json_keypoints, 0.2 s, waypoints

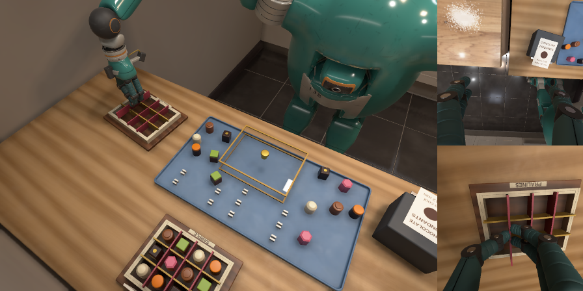R 446 -523 55, 6 9 -99, 12 99 9, 0, tips 0 -8 145, 12 7 146, -12 7 146. L 341 440 295, 0 0 -100, 0 -100 0, 126, tips 0 75 145, 12 -74 147, -12 -74 147. Base. Camera 816 25 614, -51 -32 -80, -52 85 -1
{"right": {"points": [438.9, -533.5, 174.5, 445.0, -533.1, 54.2, 447.5, -513.3, 56.1], "thumb": [0.0, -7.6, 144.8], "index": [11.5, 6.7, 145.6], "middle": [-11.5, 6.8, 146.0]}, "left": {"points": [340.9, 439.7, 414.8, 341.0, 366.7, 294.8, 340.9, 512.8, 294.8], "thumb": [0.0, 75.1, 145.4], "index": [11.5, -74.1, 146.5], "middle": [-11.5, -74.1, 146.5]}, "base": [0.0, 0.0, 0.000]}

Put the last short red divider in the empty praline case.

{"right": {"points": [438.8, -533.6, 168.4, 444.8, -533.1, 48.2, 447.2, -513.3, 50.0], "thumb": [0.0, 9.5, 135.7], "index": [11.5, -8.0, 138.2], "middle": [-11.5, -8.5, 138.8]}, "left": {"points": [341.3, 439.4, 414.4, 341.4, 366.4, 294.4, 341.3, 512.5, 294.5]}, "base": [0.0, 0.1, 0.000]}
